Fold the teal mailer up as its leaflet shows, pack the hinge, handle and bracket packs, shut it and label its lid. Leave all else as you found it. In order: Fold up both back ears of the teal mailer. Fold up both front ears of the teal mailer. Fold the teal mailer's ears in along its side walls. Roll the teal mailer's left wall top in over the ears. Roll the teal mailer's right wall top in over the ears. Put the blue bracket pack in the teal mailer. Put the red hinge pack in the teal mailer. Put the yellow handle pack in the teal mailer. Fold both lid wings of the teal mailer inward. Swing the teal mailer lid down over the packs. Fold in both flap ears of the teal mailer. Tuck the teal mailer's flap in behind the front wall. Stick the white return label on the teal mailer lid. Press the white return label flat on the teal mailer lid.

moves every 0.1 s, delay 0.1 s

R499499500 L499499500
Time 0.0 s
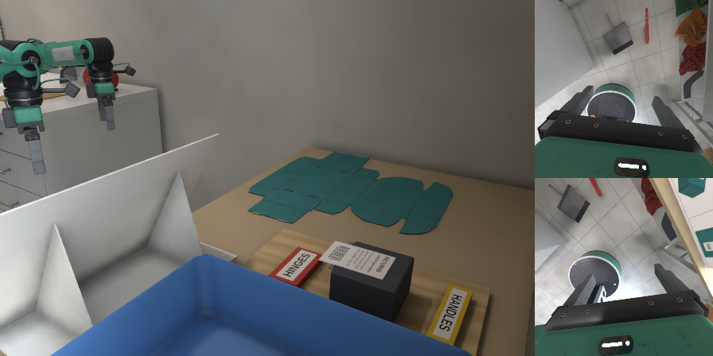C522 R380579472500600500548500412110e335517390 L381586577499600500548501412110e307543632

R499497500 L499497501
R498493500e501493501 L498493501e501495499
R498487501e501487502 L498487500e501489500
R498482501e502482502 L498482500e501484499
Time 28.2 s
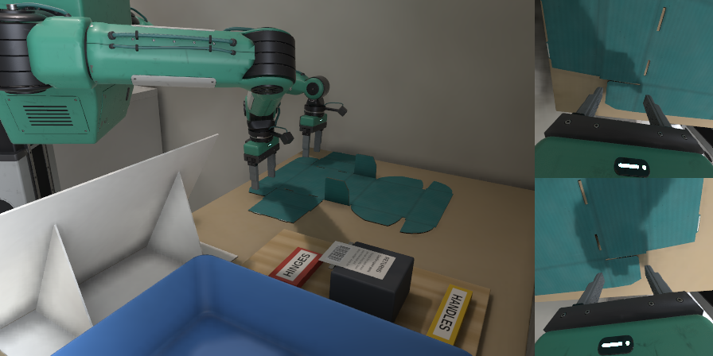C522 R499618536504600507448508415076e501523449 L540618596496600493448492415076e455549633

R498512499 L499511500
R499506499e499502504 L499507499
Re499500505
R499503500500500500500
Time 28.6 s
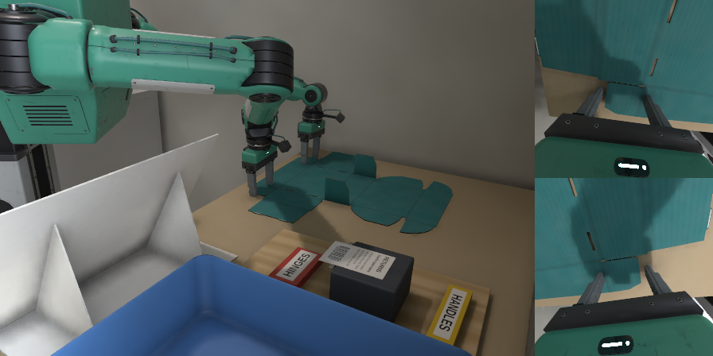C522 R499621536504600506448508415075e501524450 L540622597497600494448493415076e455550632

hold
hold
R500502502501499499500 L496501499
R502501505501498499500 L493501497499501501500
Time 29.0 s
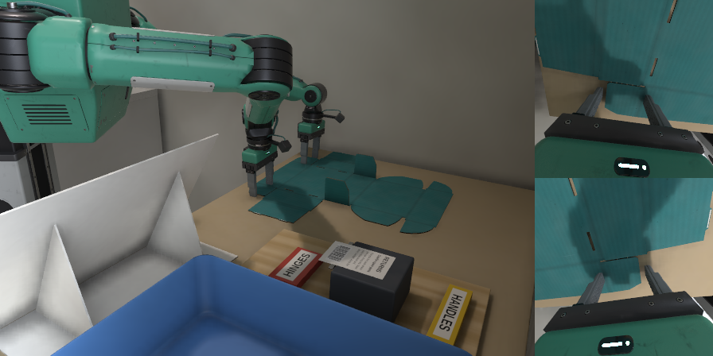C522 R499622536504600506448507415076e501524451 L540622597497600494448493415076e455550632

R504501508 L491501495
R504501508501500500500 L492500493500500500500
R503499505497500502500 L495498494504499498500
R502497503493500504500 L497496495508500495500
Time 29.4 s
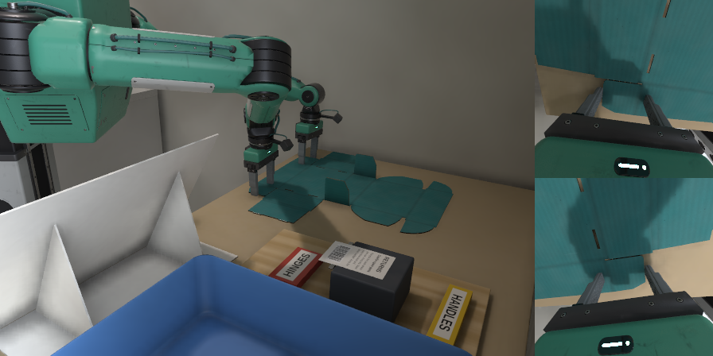C522 R500622538502600504449504414077e500525454 L537622596498600496448495415077e453550633

R502494503490500505500 L497494495510500494500
R501493504491500505500 L497493494510500495500
R502488505498500501500 L496488492503500499500
R504482507506500497495 L495482490495501503495
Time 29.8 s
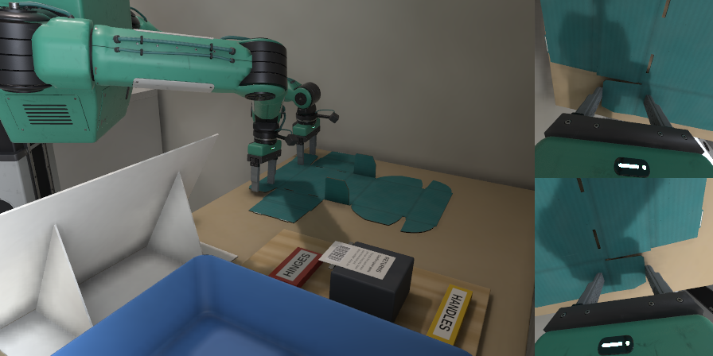C522 R500619539494599490450488414077e498526460 L537619596506599510448512415077e453549634

R506477508511500494500 L493478487490501506500
R507477511512500493490e505484488 L492479485488500507487
R508479512512500493500e504485490 L491482484487500508500e503496500
R509484515512500493489 L490488483487501508488e503496499
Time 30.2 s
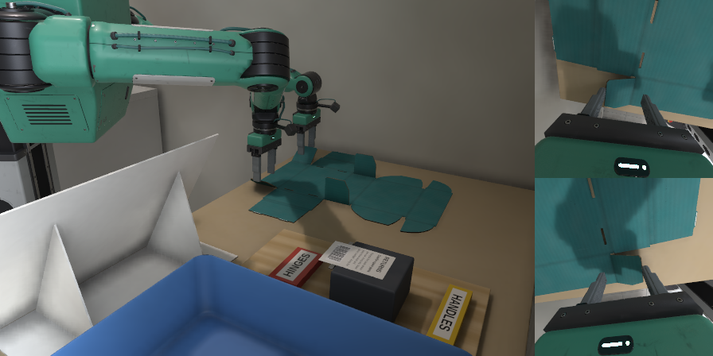C522 R502611541501600501449502414065e500519455 L536610593500600499448500414065e453546636

R509487515512500493500 L491492484488501508500
R509494515511500494485 L491497483489501507485
R510500516511500494500 L490502482489500507500
R510507516512500493500 L489508481488500507500
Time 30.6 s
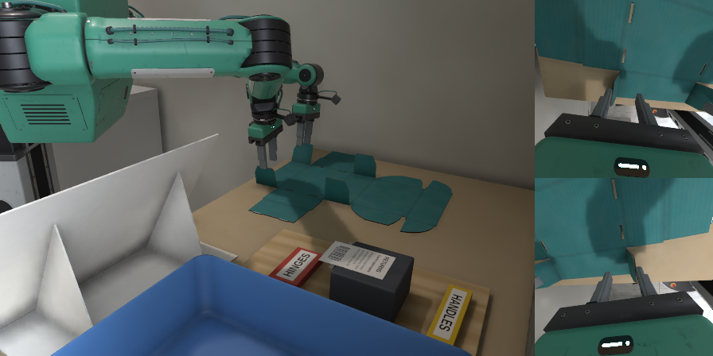C522 R505605547509598515450518415041e501516452 L532605588491599485449483416040e453545636

R510516517512500493500 L488516480488501508500
R510525516511500494500 L489524480488501508500
R508533512510500494500 L492532486489500507500
R506532509509500494500e498522500 L496526491490500506500
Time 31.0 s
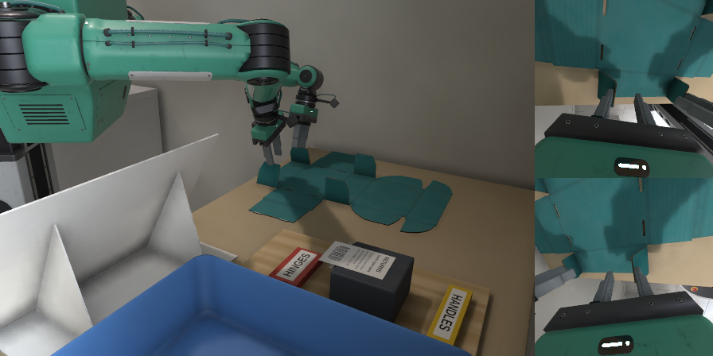C522 R510612555518593532453537420040e501523452 L528613580480593468452463421040e453551633

R500515502507500496500e499511499 L496514496494500503500
R496509497504500497500 L497509498497500501500
R496506496 L498506500
R499504498 L500504501
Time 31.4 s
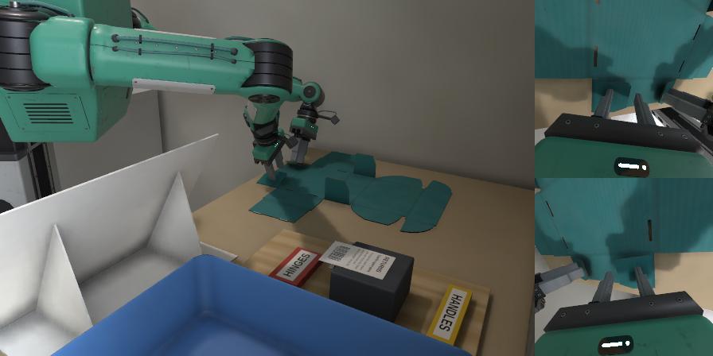C522 R510617555523590538455544422040e500526451 L527618579477590463453456423039e453553632

R500502499
hold
hold
R496483490495500503500 L508478511507500496500
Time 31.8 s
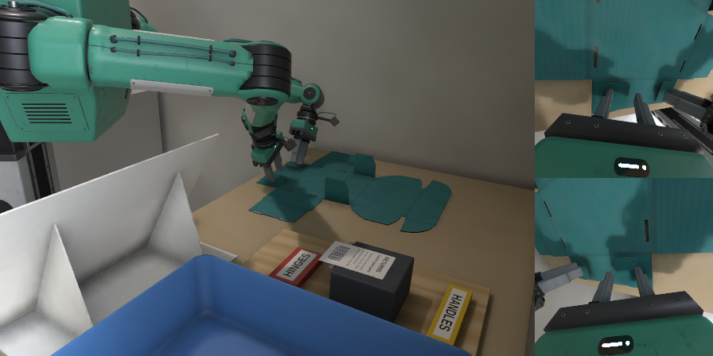C522 R509617555522590537454543422040e500527451 L527617579477590463453457423039e453553632

R492466481491500506500 L516457521513500492505
R493457474489500507500e504464490 L520453521512499486500e503485506
R497461470489500508504 L518467515507498482500e491485513
R512472468492499510500 L512484509499496477500e476488520
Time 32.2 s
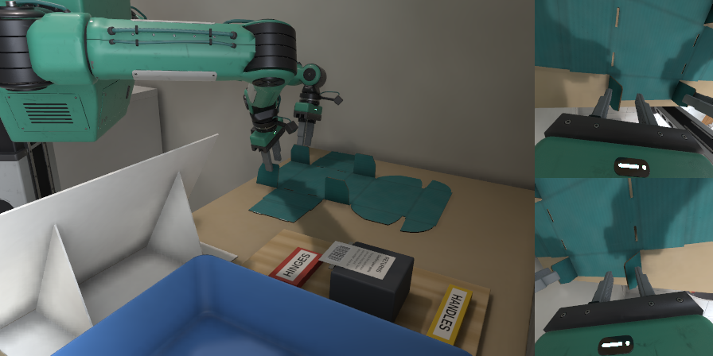C522 R508603545514596524451528417041e502514446 L535602587495597476448477418044e452546636

R525485469496499513500 L507494504492496473500e461493524
R535495471499499516500 L503500500488497470500
R537500474500498516500 L502501498487497470500
R538502475501498515500 L500501498487497470500
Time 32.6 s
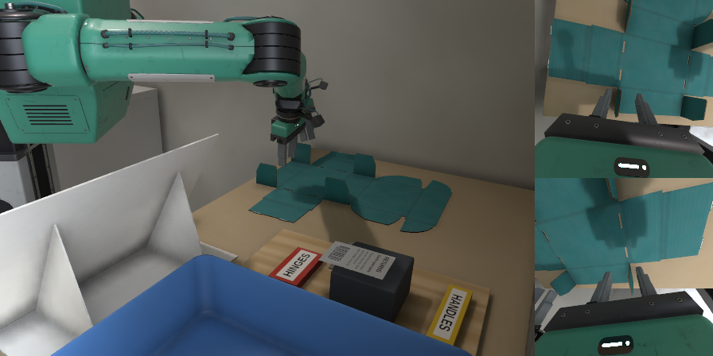C522 R521600534493598521449515416045e503519436 L537601588534587463445486417044e434543646

R538502476502498514500 L499501499488497470500
R538502476502498514500 L497500500488497470500
R537502476501499514500 L497500499488497471500
R528501482501499511500 L497499500490497477500
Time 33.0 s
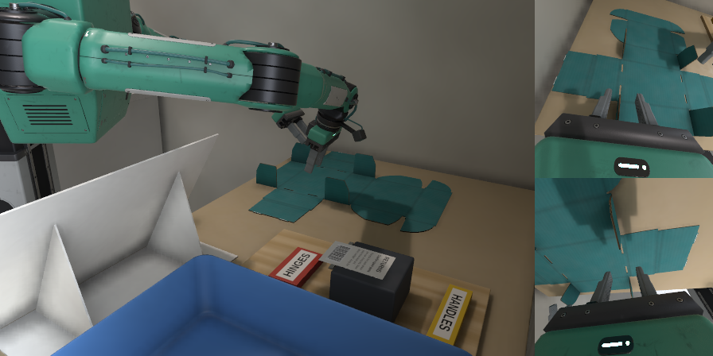C522 R539601523470593523448505415045e502528435 L537602588569554452445496417044e419541650

R519501487501499507500 L498499500493498483500
R515500490500499505500 L498498498495499487500
R514500490500499505500 L498499497495499488500
R513499491500500505500 L498499499495498488500
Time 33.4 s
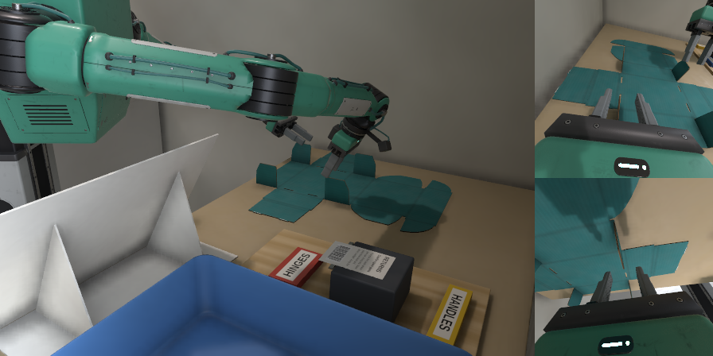C522 R546601519462590523449501414045e501532442 L536602588579536450447499415044e411551648

R508500493500500503500 L497499501497498492500
L498499501
R499499498
hold
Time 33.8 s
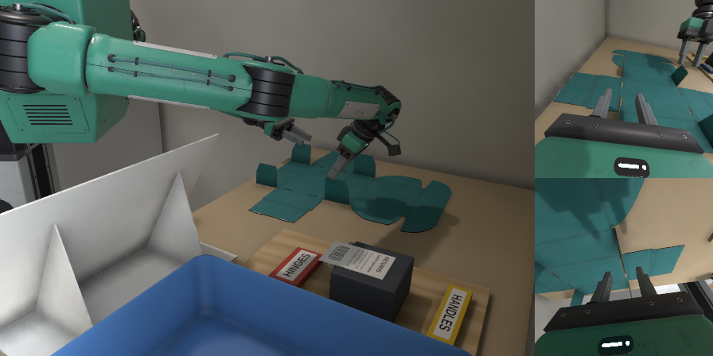C522 R548602518460589523449500414045e501533445 L536602589581531450448500415044e406560645

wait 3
L499498498
hold
hold
L499499499
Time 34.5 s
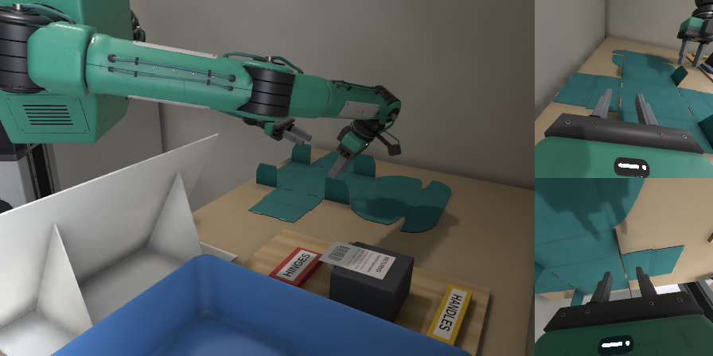C522 R548602518460589523449500414045e501533445 L536602589581531450448500415044e406560645

hold
R498499498 L499499498
R499499496 L500499496500501500500 B500500502
R500499493500501500500e501497497 L502499494e508500499 B500500505
R500499490500502500500 L504499492500502500500 B500500507
R500498488500502500500 L506498490 B500500509
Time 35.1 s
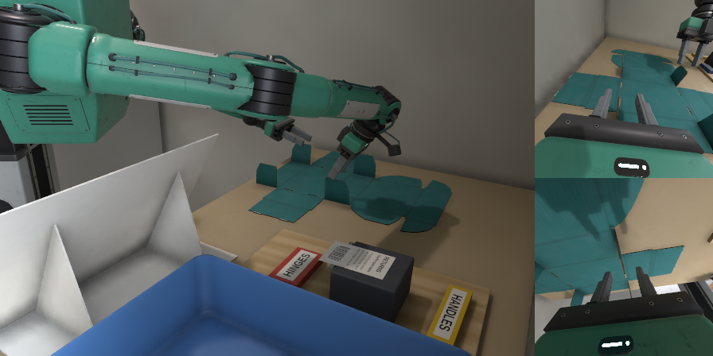C522 R548602518460589523449500414045e502532444 L536602588581531450448500415044e406560645

R500498485501502500500 L507499486500502500500 B500500512
R501499483501503500500 L508498484500503500500 B500500515
R502499481500504500500 L509499482500504500500 B500500516
R501499479500504500500 L511499480500504500500 B500500518
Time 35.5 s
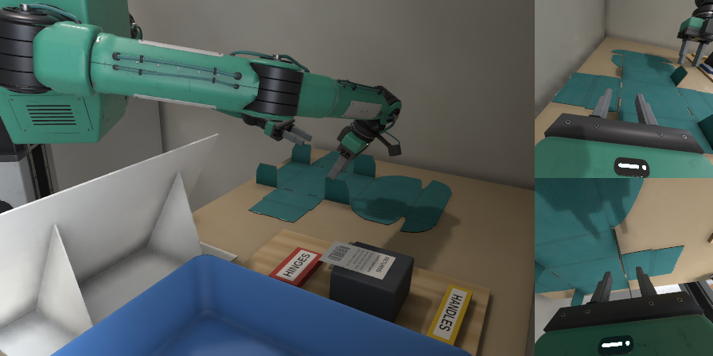C522 R548601518461589524449500414045e505532440 L536602588581531450447499415044e406562645

R502499477500504500500 L512499479501504500500 B500500519
R502499475500504500500 L512498477501504500500 B500500521
R503499474500504500500e501497478 L513499476500504500500e523504494 B500500522
R502499472500504500500 L514499474500504500500 B500500523
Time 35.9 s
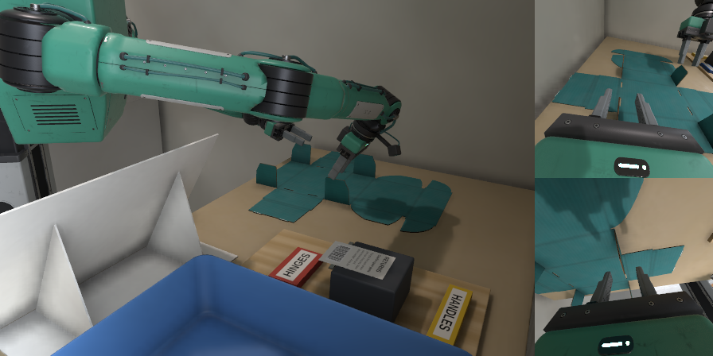C522 R548602518461589524449500414045e509531437 L536602588581531450448500415044e405563644

R502499472500505500500 L515498474500505500500 B500500524
R502499472500505500500 L514499474500505500500 B500500524
R503499472500505500500 L514499474500505500500 B500500524
R503499472500504500500 L514499474500505500500 B500500524
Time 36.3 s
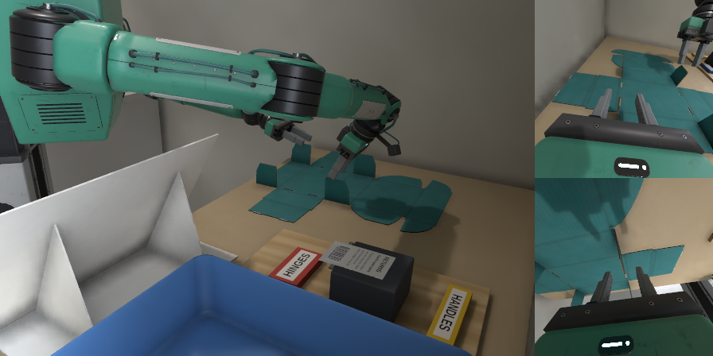C522 R548602518461589524449500414045e513530433 L536602588581531450447500415044e404566642

R503499472500504500500e499497477 L514499474500504500500e524507491 B500500524
R503499473500504500500 L514498475500504500500e524504492 B500500524
R502498474500504500500 L513498476500504500500e522505492 B500500522
R502499476500504500500 L513499477500504500500e521507491 B500500521
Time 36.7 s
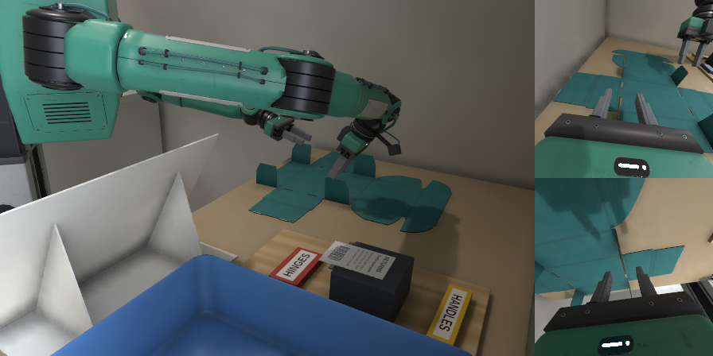C522 R547602518460589523450500414045e517529431 L536602589581531450448500415044e402568640

R503499477500504500500 L512499479501504500500 B500500519
R502499479500504500500 L511499481501504500500 B500500518
R501499481500503500500 L509499483500503500500 B500500516
R501499484500503500500 L508498485500502500500 B500500514
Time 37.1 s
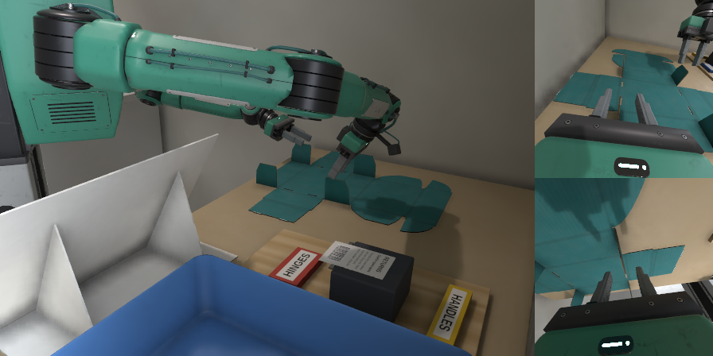C522 R547602518461589523449500414045e520528430 L536602589581531450448500415044e401571638

R501499487 L506498487500502500500 B500500511
R501499489500502500500 L505499490500502500500 B500500509
R501499491 L504499493 B500500507
R500499495 L502498495 B500500504
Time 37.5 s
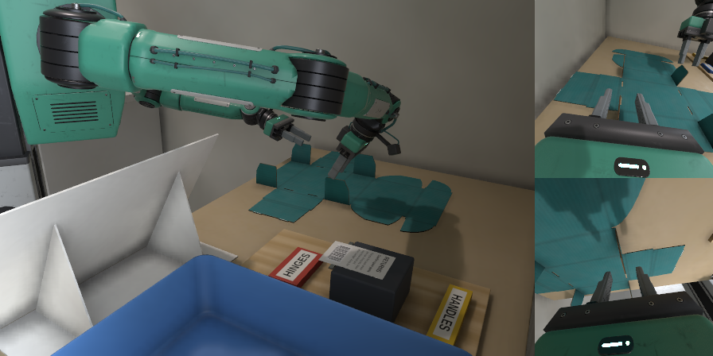C522 R548601518461589523449500414045e521528429 L536602589581531451448500414044e401572637

hold
hold
R499499499 L499499499
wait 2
R500512500503500505500 L498511500
R501525500506500510500 L498524500
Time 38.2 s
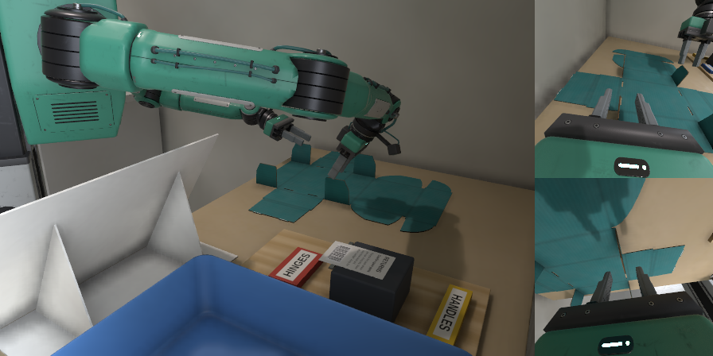C522 R548602519460589523450500414045e521530430 L536602589581531451448500414044e401573636

R501533500507500513500 L498532500
R501529501507500512500 L498529501
R499518501505500507500 L497518501
R498505500502500502500 L498505500
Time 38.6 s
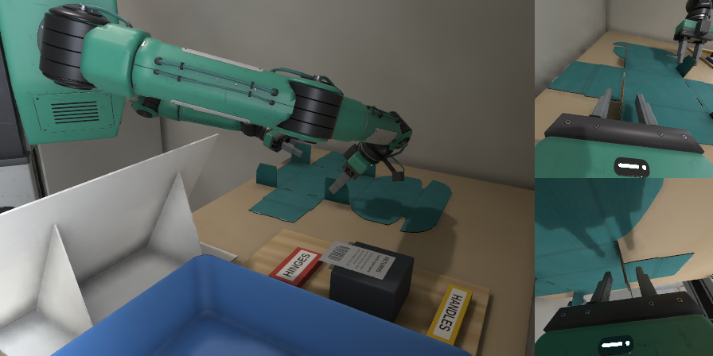C522 R549614519445578531450499414045e519542436 L535615589581531451448500414044e399581630

hold
R499498499500500500460 L499499499500499500460
R500499499500500500460 L500499499500499500460
R500499499500500500460 L500499499500500500460
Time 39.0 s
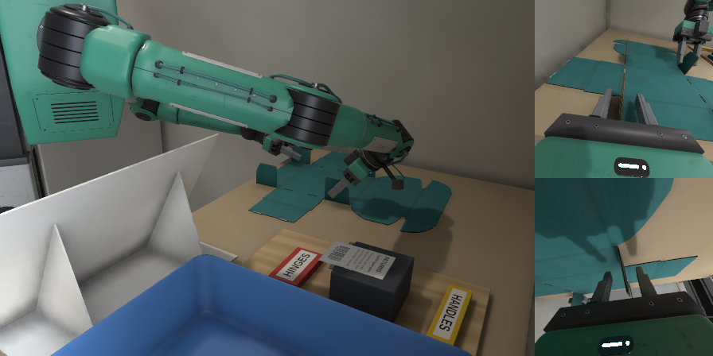C522 R548615519445577532450500413032e519542436 L535615589582531451449500414031e399581630

R499499499500500500479 L499498499500500500479
hold
hold
R499499500500500499500 L500498499501501501500
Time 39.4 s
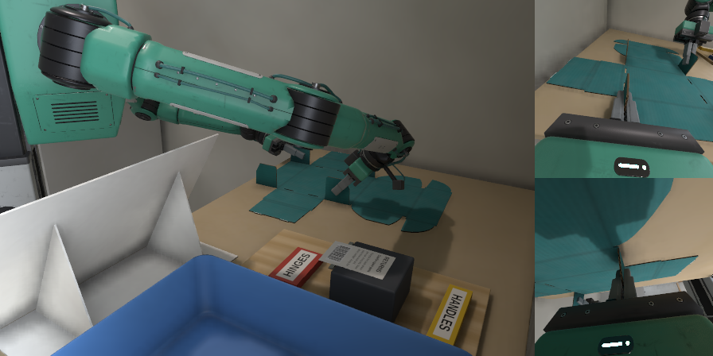C522 R548615519445577532450500413002e519542436 L535615589582531452449500414002e399581630

R498497501496500493500 L502497497504501507500
R496495502493500487500e505481494 L504496496508501514500e529453528
R494494503492500484500 L504495496510501517500
R494495503492499484500 L504496496510500518500
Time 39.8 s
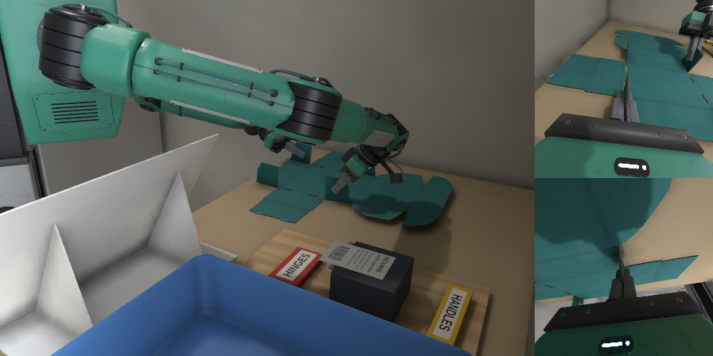C522 R548614519455585526449500414002e520536432 L536614589577545454449500414002e408566639

R494495503491499484500 L504497496510500518500
R494495503491499484500 L505497496510500518500
R494495504491499484500 L505498496511499518500
R494496504491499484500 L506498496511499518500
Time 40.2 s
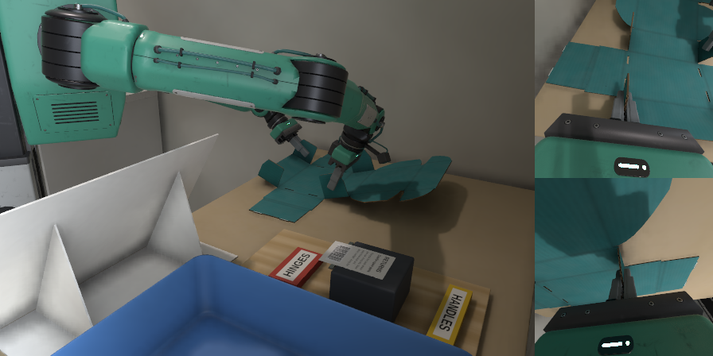C522 R545612521479597512449500414002e522527433 L538613587560571464448500414002e419557640

R493497504491499484500e503480517 L506498496511499518500
R493497503491499484500 L506498495510499518500
R493497503491499484500 L505499495510499518500e540484481
R492497504491499484500 L505500495510499518500
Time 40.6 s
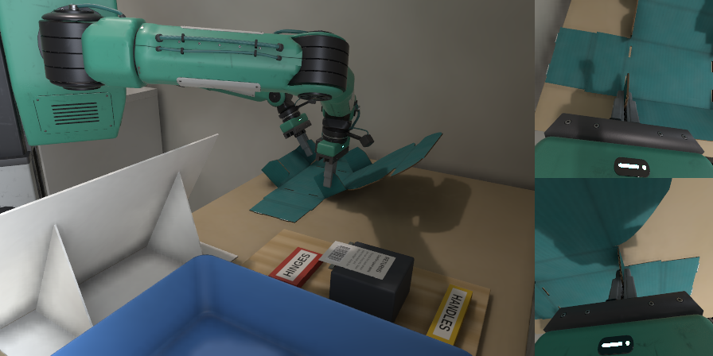C522 R543611522499600501449500414002e523518439 L541613586542587474448500414002e433550634

R492498504490499484500 L505500495511499517500
R492500504490499484500 L504501494511499517500
R493500504491499485500 L505502495510499517500
R493500504491499485500 L505502495510499517500
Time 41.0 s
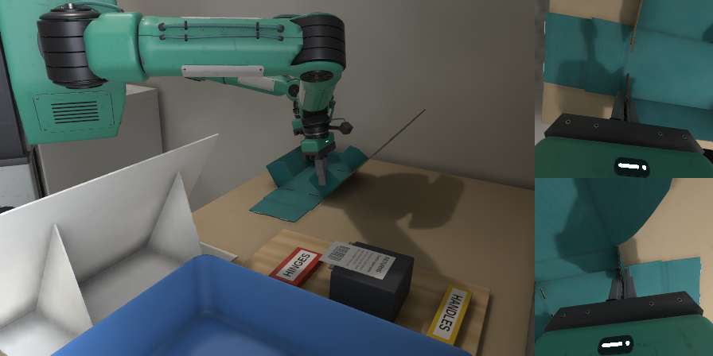C522 R540612524525596485449500414002e522513450 L543614585515598491448500414002e448545624

R493500504491499484500 L504503495511500518500
R493500504490499484500 L503503494511500518500
R493501504490499484500e494507532 L503504495511499517500
R493502504490499484500 L503504495510499516500
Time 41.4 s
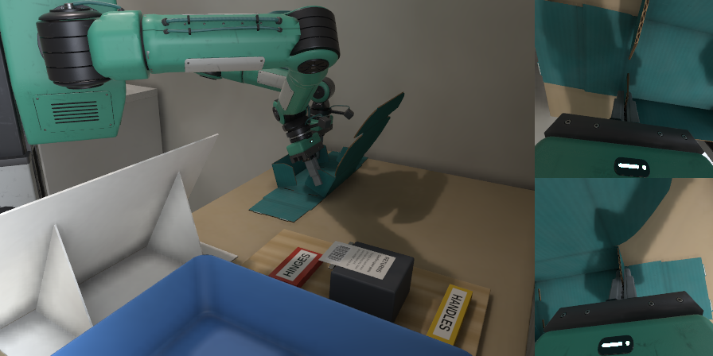C522 R538612525543586474449500414002e520513463 L545615584492600504448500414002e463542606

R493502504491499484500 L502504495508499514500
R493502504491499484500e493528520 L500503496506500510500
R494502503492499486500 L499502496503500505500
R496502502494499490500
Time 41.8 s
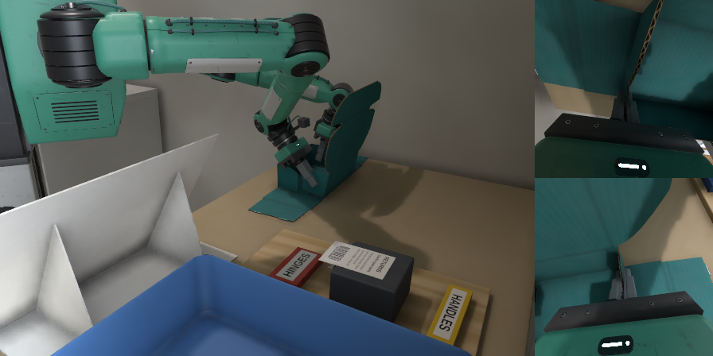C522 R536614526561571464449500414002e517522472 L546617584475596515448500414002e470541590

R498500502496498494500 L496500497500498500500
R498499501498496497500 L492500497500497500500
R500500498499493498500 L487500495500494500500
R501500496499491498500e503504490 L483500494500491500500
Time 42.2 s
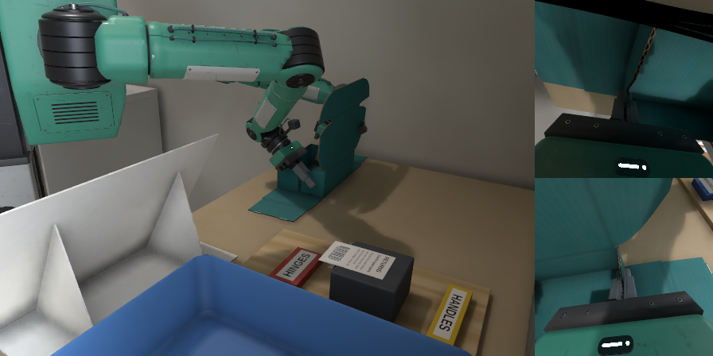C522 R535614526566565463452500412002e517522473 L545617584474595515451500413002e469542594

R502500495499488498500e505508483 L478500493500488500500
R502501495499486499500e506509478 L475500492500486500500
R503501495499484499500e506508476 L471500490500485499500e484505527
R503501496500483499500e505503478 L468500489499483499500e482504529
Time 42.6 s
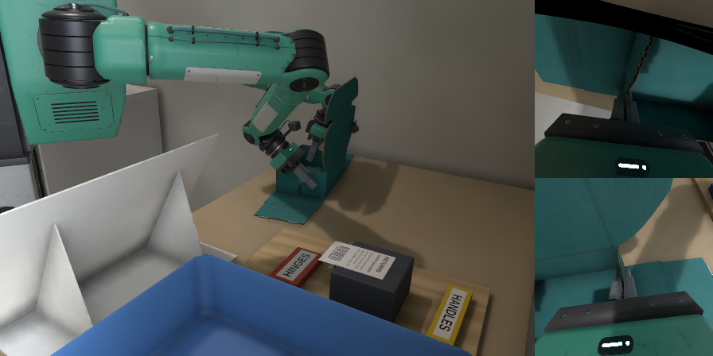C522 R537614524572565477470500404002e519524464 L534617582471595510469500405002e463543605

R503501497500482499500e505503476 L466500487499482499500
R503501498500481499500e504505476 L466500486500481499500
R502501499500482499500 L467500485500482499500
R502501500500482499500e503503476 L468501484500482499500
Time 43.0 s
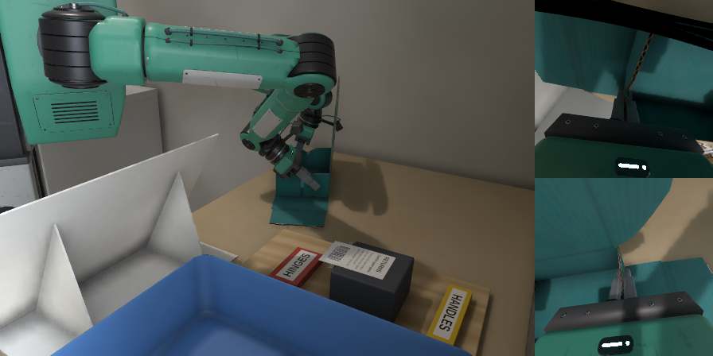C522 R538614523576565497496500400002e521523453 L520617578469595502495500400002e454546617

R501501501500483499500e502507476 L471501485500483499500
R500501502500485499500 L475501485500485499500
R500501502500487498500e501503484 L479501487500487499500
R500501502500489498500e500506486 L483501488500489499500
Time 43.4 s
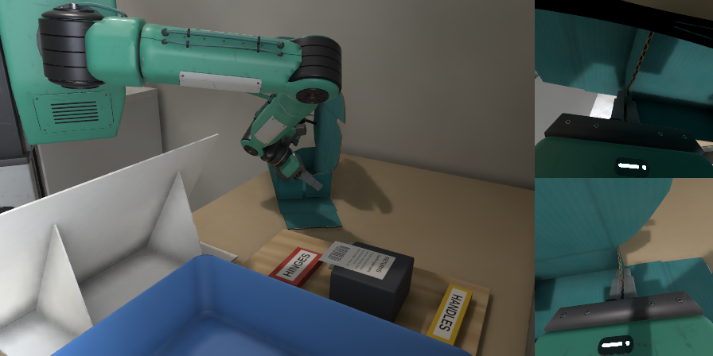C522 R539614523575565512515500401002e522524444 L510616574470595496514500401002e447549623

R499501502500493499500e499510489 L488501491500492499500
R499501501500495499500 L493501493500495499500
Re499508497 L496501495
hold
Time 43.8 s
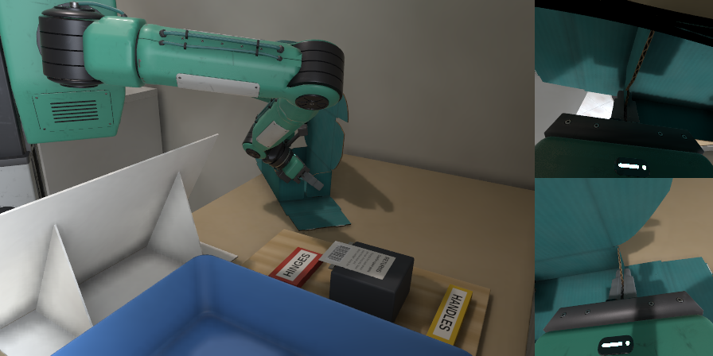C522 R539614524574565518524500403002e522526440 L506616571470595493523500403002e445549625

hold
hold
L500501497501499499524
hold
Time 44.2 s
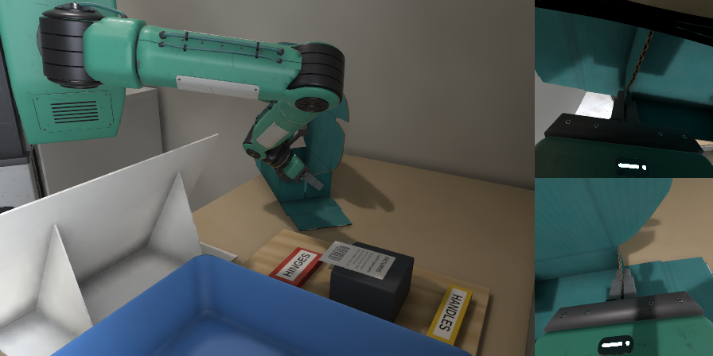C522 R539613524574565519524500403002e522526440 L506617571470595493524500403010e445550625

L500501498500500500500
hold
L498495500501500498500
L496476501503500487500
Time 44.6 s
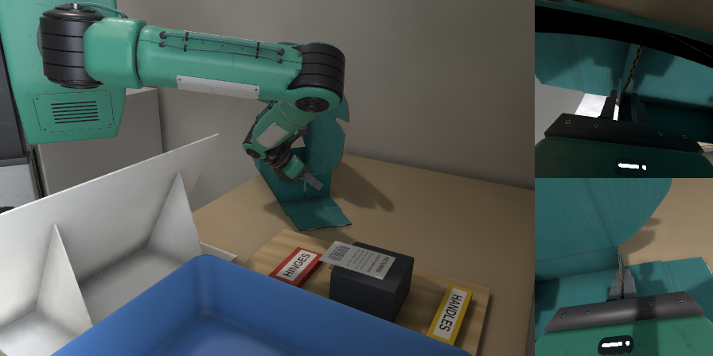C522 R539614524573565519525500403002e522526440 L506617571471596493523500403026e445550625

L495456505505500476500
L502455518503500470500
L512468529498501470474
L521481541494503470500
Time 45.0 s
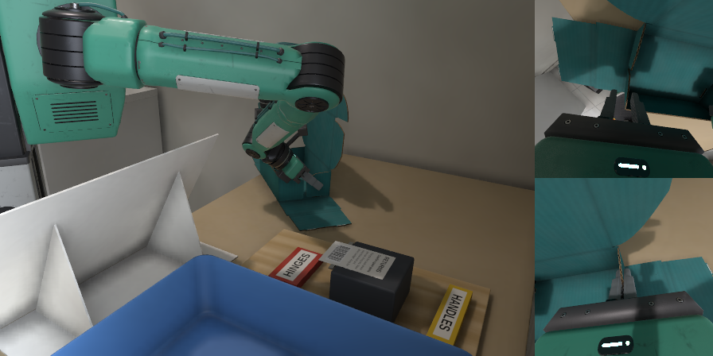C522 R539614524573565519525500403002e522526440 L509600579515599494521491403003e430543639

L523489547493504471500
L518498551491504475500e447500523
L510507552490504481500
L501519552488505488500
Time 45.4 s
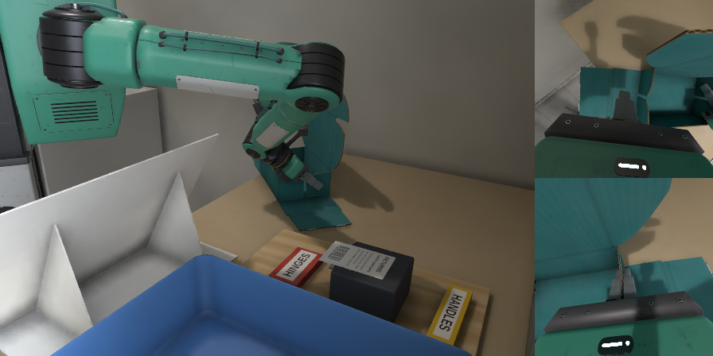C522 R539614524573565519525500403002e522526440 L515599598543588482511475404000e408542649

L493527551487506493500
L489531550487506496500
L489530545488506497500
L492519527492504498500
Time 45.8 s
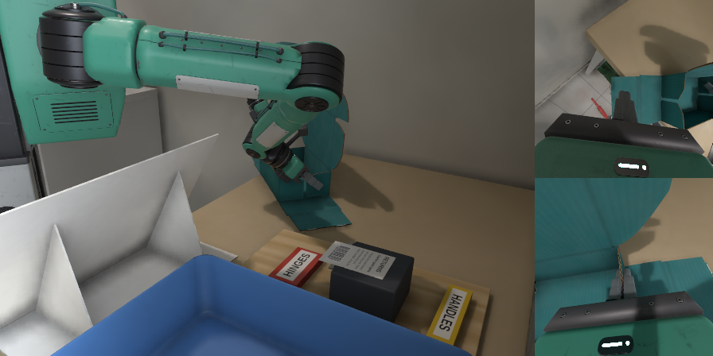C522 R539614524573565519525500403002e522526440 L512612619547580462501457410000e396546651

L497507509
hold
hold
hold
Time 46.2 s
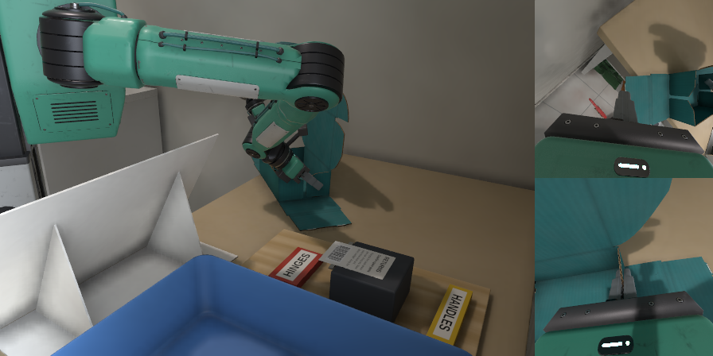C522 R539614524573565519525500403002e522526440 L511614622547578460500454411000e395548651

hold
R501501498503500499500 L498504497
R501500496507500500500 L498510496501499500500
R501500496509500500500 L499513494
R501501496508500500500 L501511490500500500500
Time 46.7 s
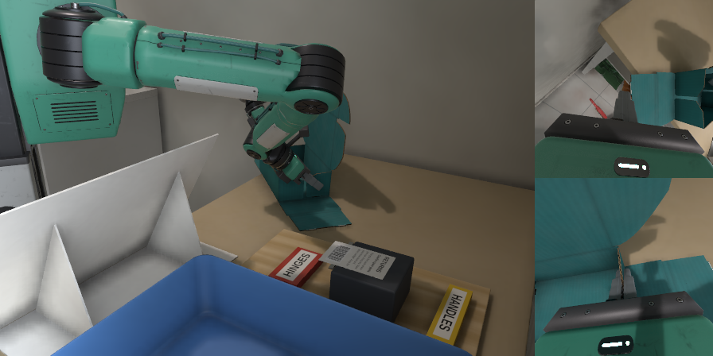C522 R539613524572565524525509403002e522527436 L511618620547579460500455411000e395549650

R501501497505500500500 L503506484
L505499479e510500498
L505483479
L504467482
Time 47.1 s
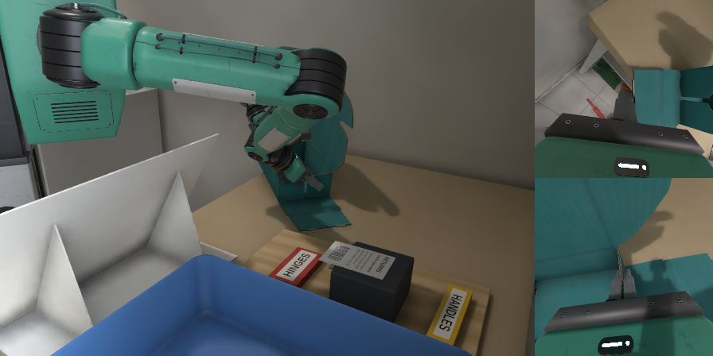C522 R539614523571565526525511404002e522528433 L513617614547579460500455411000e398549650

R500500500500500498500 L504459481
R499500502498500497500 L505460479500500500535
R499500502497500497500 L507462478502499500500
R499501502496500497500 L508464477505498501540
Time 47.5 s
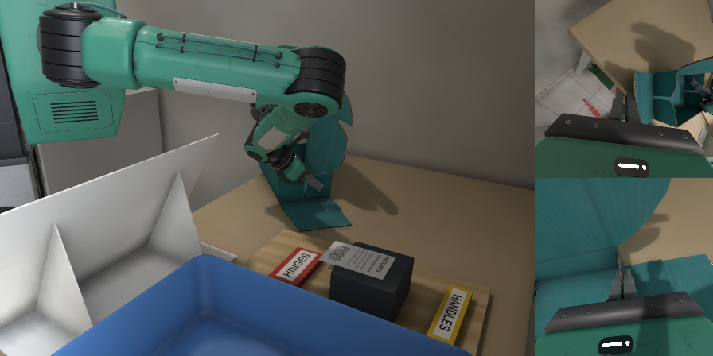C522 R539614523572565522524506403002e522528436 L515601606547579461501456410027e399544651

R499501502496500497500e501498513 L509470472507496502540
R499500501496500497500 L511476468509495502500e527491496
L511483465509495502500e533494492
L510489462510496502500e537497488
